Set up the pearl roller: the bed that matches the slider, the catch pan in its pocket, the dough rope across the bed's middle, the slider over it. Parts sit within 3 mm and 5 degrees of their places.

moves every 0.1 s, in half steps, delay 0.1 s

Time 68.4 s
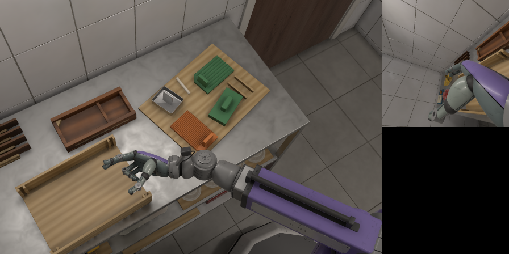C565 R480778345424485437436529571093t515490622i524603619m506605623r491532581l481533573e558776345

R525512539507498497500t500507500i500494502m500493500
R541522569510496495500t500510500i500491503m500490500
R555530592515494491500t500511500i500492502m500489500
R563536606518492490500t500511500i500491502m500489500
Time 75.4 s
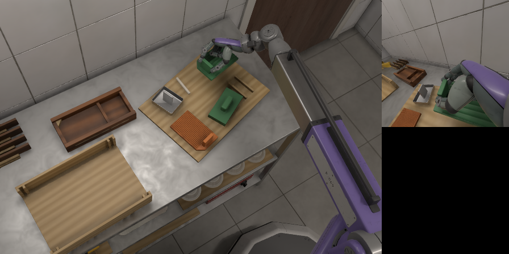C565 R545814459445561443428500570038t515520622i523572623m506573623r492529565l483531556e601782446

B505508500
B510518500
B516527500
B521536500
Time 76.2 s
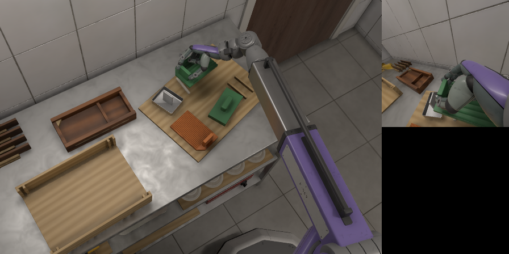C565 R520813449445561443429500570038t515520622i523572623m506573623r492529564l483531556e573782434

B535560500
B536561500
B535560500
B534558500
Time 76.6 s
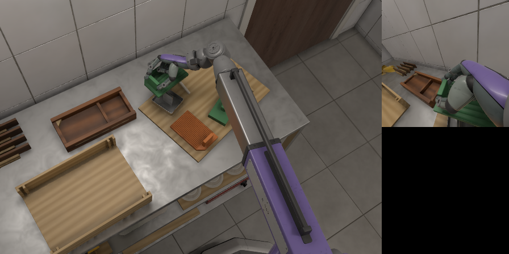C565 R493814438445561444429500570038t515520622i523572623m506573623r492529564l483531556e546782423

B531554500
B528548499
B523540500
B519532500
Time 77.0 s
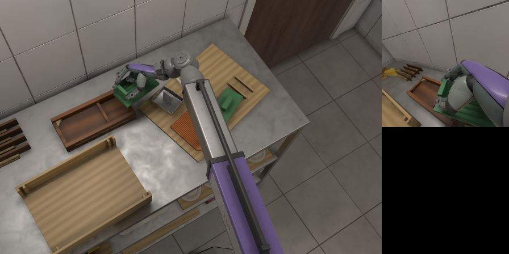C565 R471814428445561444429500570038t515520622i523572623m506573623r492529564l483531556e525782414

B514523500
B508514500
hold
hold
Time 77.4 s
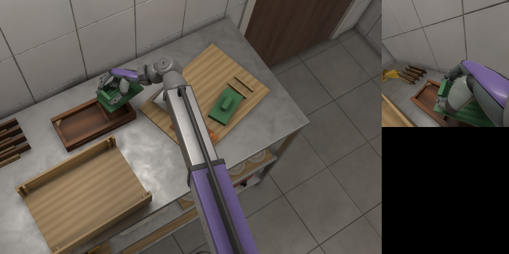C565 R461814424445561444429500570038t515520622i523572623m506573623r492529564l483531556e518782411

hold
hold
hold
hold
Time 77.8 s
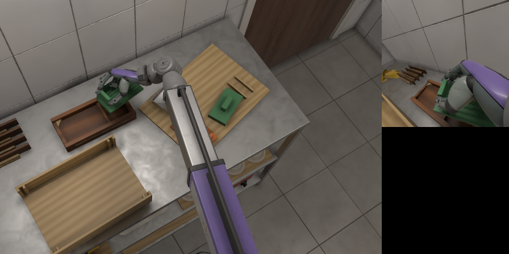C565 R462814424445561444429500570038t515520622i523572623m506573623r492529564l483531556e518782411

R483496489498504499500
R465496477497510498500
R437500462493516496500
R420508451492520495500
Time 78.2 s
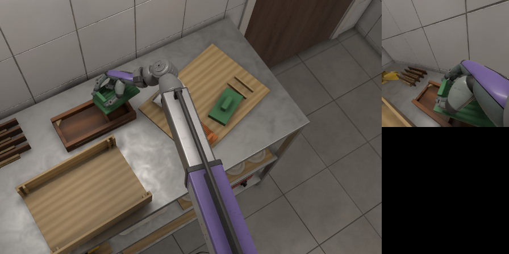C565 R455814421442561445433503574038t515520622i523572623m506573623r492529564l483531556e513782406

R407514445490522494500
R407518445490524494500
R414518450492522495500
R425520454493520496500
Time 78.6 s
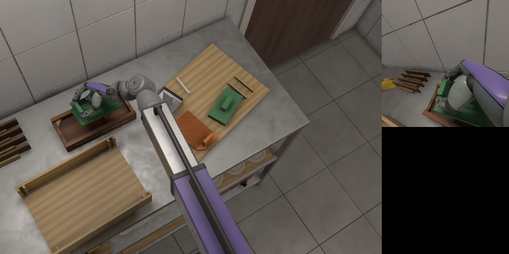C565 R438817411437559450444511582038t515520622i523572623m506573623r492529564l483531556e498783392

R446524466494514498500
R468524480
R487516491498504499500
hold
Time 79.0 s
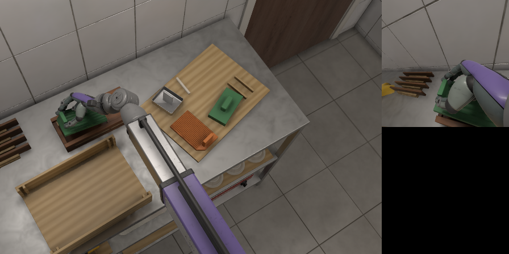C565 R429822407434558452450514585038t515520622i523572623m506573623r492529564l483531556e491787386

hold
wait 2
R501502498
R501506498
R501510498
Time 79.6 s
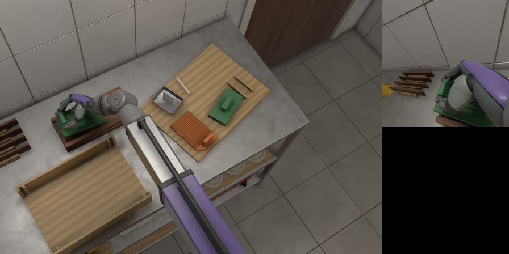C565 R429822407435559452450514586038t515520622i523572623m506573623r492529564l483531556e490787386

R501510498502498501500
R501510498502496501500
R500508500500490500500
R500506500500486500500
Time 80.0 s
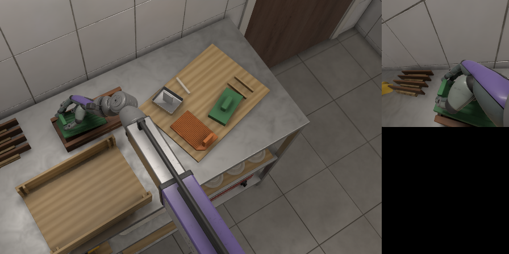C565 R429825406435558451449513585038t515520622i523572623m506573623r492529564l483531556e490790387

R502506501503490502500
R504508498507496504500
R505508496508502505500
R503510495510502506500
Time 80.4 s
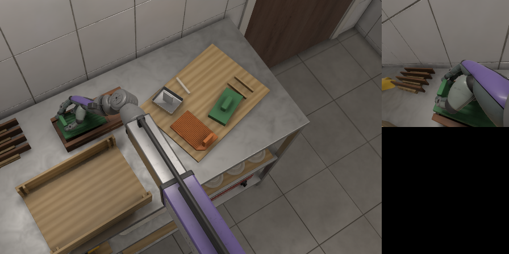C565 R429827406436559450444510582038t516520622i523572623m506573623r492529564l483531556e491792388

R503510495508502505500
R505510496508504505500
R505510496507504504500
R507510497507504504500
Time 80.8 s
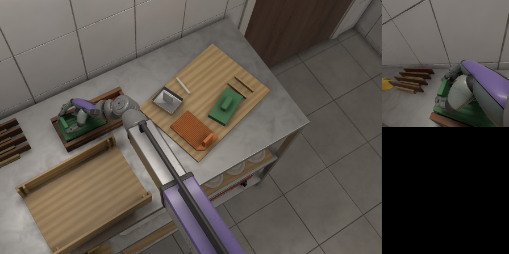C565 R430829406433559454446504584038t516520622i523572623m506573623r492529564l483531556e492796385

R506510499505504503500
R506510499
R504510498503502499500t502534488m500482493
R503510499
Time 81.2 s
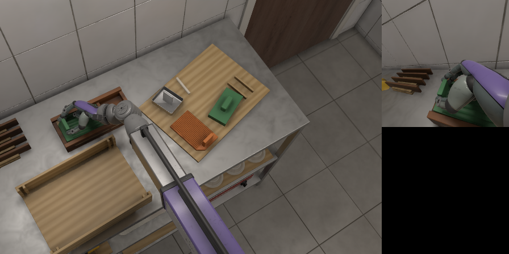C565 R430832406431559457447500585038t515520622i523572623m506573623r492529564l483531556e493798383

R501510498
R498510499502500497500
R498510496503500495500
R498508496503500495500
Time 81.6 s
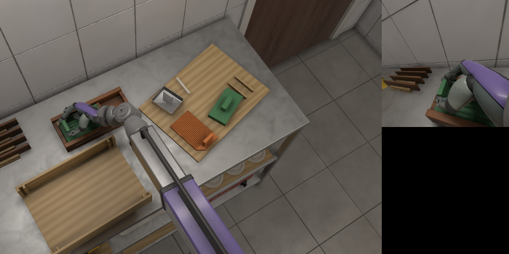C565 R430834406432560458448500585038t515520622i523572623m506572623r492529564l483531556e492800383

R498508496503500495500
R499508497
hold
hold
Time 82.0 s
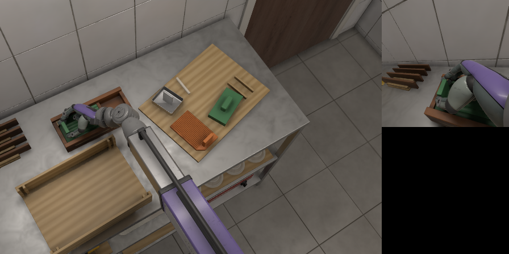C565 R430836405434563459448500585038t515520622i523572623m506573623r492529564l483531556e492800382

R500498500
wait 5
Rt502525493i499487498m500487496
Rt500507499i500496500m500496499r500500499
Rt500499500i500501500m500501500r500500499
Rr499500500
Ri500501500m500501500r499500500
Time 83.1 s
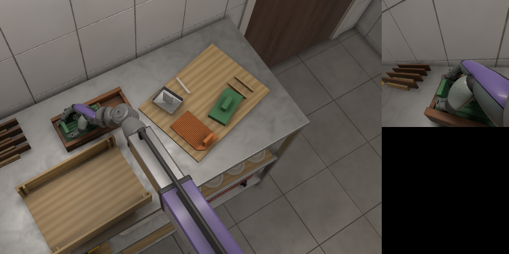C565 R430836405434563459448500585042t515517622i524574623m507574623r492529565l483531556e491800382

Rt500500499i500501500m500501500r500500499
Rt500497500i500503500m500503500r500500499
Rt500494500i500506500m500507500r500500503l500501504
Ri500506500m500507500l500500505
Rt500498500m500504500r499502509l499501510
